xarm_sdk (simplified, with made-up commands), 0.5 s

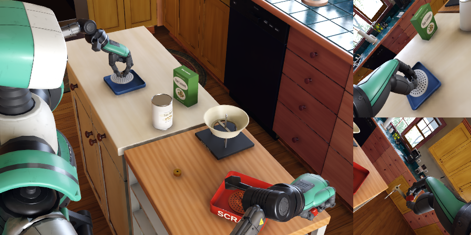R 595 -252 198, 44 0 -90, 78 50 38, 9, tips 15 32 124, 27 57 125, 6 56 125, -10 43 56, -22 41 51. L 346 629 55, 0 2 -100, -100 1 0, 5, tips 15 -37 124, 24 -57 125, 6 -58 125, -10 -41 57, -22 -42 51. Base. Camera 136 -771 922, 23 76 -61, 96 -29 0
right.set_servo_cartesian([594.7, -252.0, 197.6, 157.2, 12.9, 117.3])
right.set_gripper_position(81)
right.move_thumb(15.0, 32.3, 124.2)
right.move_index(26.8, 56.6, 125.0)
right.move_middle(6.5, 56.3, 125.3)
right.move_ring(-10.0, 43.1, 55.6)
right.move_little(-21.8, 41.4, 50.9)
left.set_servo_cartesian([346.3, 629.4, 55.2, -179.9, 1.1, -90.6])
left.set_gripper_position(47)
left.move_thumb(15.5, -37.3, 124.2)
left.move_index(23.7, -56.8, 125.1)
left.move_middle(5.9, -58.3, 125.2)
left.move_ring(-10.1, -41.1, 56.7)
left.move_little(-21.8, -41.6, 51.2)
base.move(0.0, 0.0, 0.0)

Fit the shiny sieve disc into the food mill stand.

right.set_servo_cartesian([594.6, -252.2, 197.2, 157.2, 12.8, 117.3])
right.set_gripper_position(0)
right.move_thumb(21.0, 59.3, 113.2)
right.move_index(20.8, 40.2, 117.3)
right.move_middle(5.2, 46.6, 120.5)
right.move_ring(-10.2, 43.4, 55.4)
right.move_little(-21.4, 41.4, 50.9)
left.set_servo_cartesian([384.7, 567.0, 140.8, -180.1, 1.1, -90.7])
left.set_gripper_position(0)
left.move_thumb(16.5, -54.7, 117.7)
left.move_index(21.7, -47.8, 121.1)
left.move_middle(5.3, -48.4, 120.2)
left.move_ring(-10.3, -42.3, 56.0)
left.move_little(-21.3, -41.0, 51.3)
base.move(-0.1, -0.1, 0.0)
